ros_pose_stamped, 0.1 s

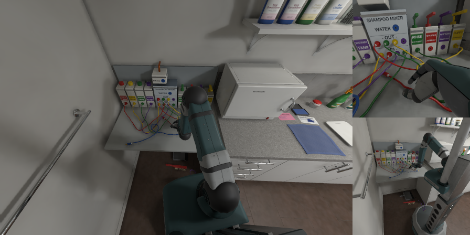R 608 88 877, 46 56 -69, 79 -61 3, 9, tips 15 30 124, 15 63 125, 7 44 74. Base. Head -10 49. Camera 17 160 1661, 64 -11 -76, -17 -99 0
pose: {position: {x: 0.6078, y: 0.0876, z: 0.8766}, orientation: {x: -0.823, y: -0.411, z: -0.358, w: 0.160}}
gripper: {position: 0.0087}
thumb: {thumb_x: 0.0149, thumb_y: 0.0299, thumb_z: 0.1238}
index: {index_x: 0.0152, index_y: 0.0633, index_z: 0.1251}
middle: {middle_x: 0.0066, middle_y: 0.0439, middle_z: 0.0740}
base: {forward: 0.0000, left: 0.0000, turn_left: 0.000}
head: {pan: -0.169, tilt: 0.861}

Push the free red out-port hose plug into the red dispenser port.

pose: {position: {x: 0.6078, y: 0.0877, z: 0.8726}, orientation: {x: -0.823, y: -0.412, z: -0.358, w: 0.160}}
gripper: {position: 0.0098}
thumb: {thumb_x: 0.0146, thumb_y: 0.0290, thumb_z: 0.1239}
index: {index_x: 0.0147, index_y: 0.0642, index_z: 0.1252}
middle: {middle_x: 0.0066, middle_y: 0.0438, middle_z: 0.0741}
head: {pan: -0.171, tilt: 0.861}
